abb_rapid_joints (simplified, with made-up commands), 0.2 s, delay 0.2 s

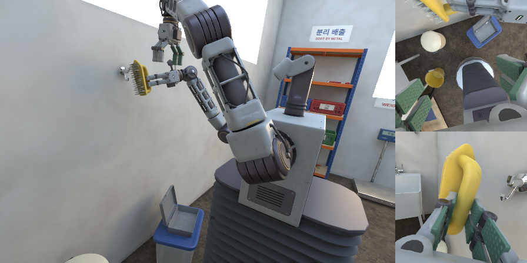R joints 67 13 -23 87 -104 71 170, 688 20 1218, 39 89 -24, 89 -43 -15, 25. L joints 150 6 -127 53 151 -110 37, 542 58 1305, 0 0 -100, 0 -100 0, 112. Torso joints 208. Camera -51 749 1269, 49 -83 -27, -84 -53 11
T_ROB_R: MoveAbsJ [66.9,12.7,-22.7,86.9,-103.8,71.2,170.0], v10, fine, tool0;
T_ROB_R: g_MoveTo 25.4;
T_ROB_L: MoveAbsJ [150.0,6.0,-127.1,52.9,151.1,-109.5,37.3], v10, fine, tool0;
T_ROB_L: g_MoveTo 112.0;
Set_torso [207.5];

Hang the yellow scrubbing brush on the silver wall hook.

T_ROB_R: MoveAbsJ [73.7,9.4,-22.7,70.2,-101.1,70.2,159.8], v400, fine, tool0;
T_ROB_R: g_MoveTo 0.0;
